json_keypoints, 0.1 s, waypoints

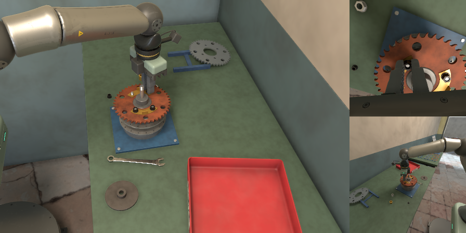R 601 55 124, 0 0 -100, 44 -90 0, 11. Camera 487 -669 777, 18 66 -73, 97 -22 4
{"arm": {"points": [601.0, 54.5, 244.3, 594.1, 68.7, 124.3, 607.8, 40.9, 124.3]}}

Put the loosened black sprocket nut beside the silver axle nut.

{"arm": {"points": [600.5, 54.4, 243.7, 592.4, 60.7, 123.7, 608.3, 48.5, 123.7]}}
